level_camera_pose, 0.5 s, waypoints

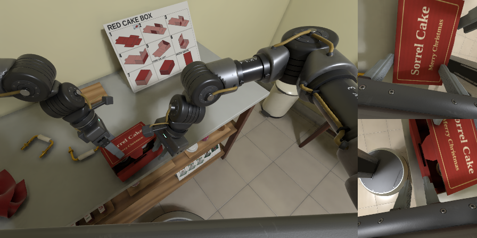R -67 519 238, -42 90 -16, -60 -14 79, 25. L -214 508 259, 38 91 -14, 55 -35 -76, 95. Base. Camera 589, 0 81 59, 100 0 0
R483630309458590484440486579025 L447627315538591486555465424095 B500500500

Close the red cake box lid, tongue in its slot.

R483631309459590484440487579025 L447628313530595496560478423095
